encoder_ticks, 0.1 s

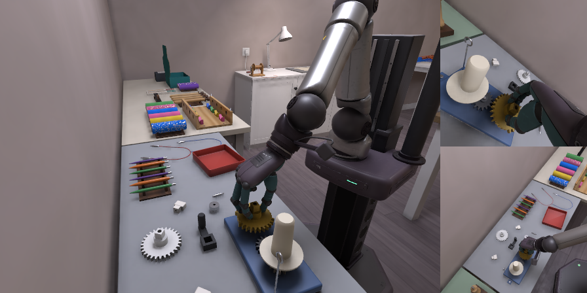R joints 7 16 21 110 -51 29 68, 544 56 71, 0 0 -100, 96 -29 0, 22, tips 15 28 124, 25 64 125, 6 65 125, -9 40 60, -21 40 54. Torso joints 531. Camera 858 360 435, -53 -73 -43, -81 59 -1
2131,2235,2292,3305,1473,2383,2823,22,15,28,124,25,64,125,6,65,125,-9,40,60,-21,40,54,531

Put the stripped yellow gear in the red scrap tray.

2210,2165,2329,3287,1618,2424,2653,7,17,46,119,23,55,122,6,57,122,-9,40,58,-20,40,53,531
